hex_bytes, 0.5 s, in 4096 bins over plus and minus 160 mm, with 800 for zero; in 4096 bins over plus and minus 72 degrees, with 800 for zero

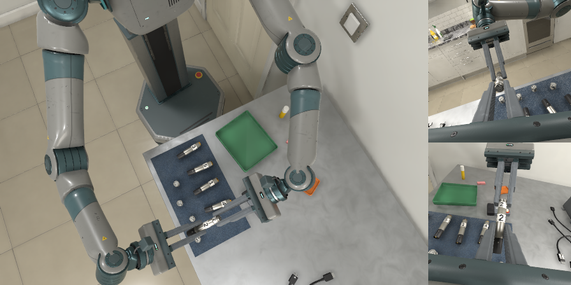R -48 858 -33, 76 56 32, 42 -6 -91, 19. L 13 832 -3, -81 44 -40, -36 17 92, 18. Camera 1906, 0 97 26, 100 0 0

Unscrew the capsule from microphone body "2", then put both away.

800800800800800800FFF7FE8017FF8037FA177FFF
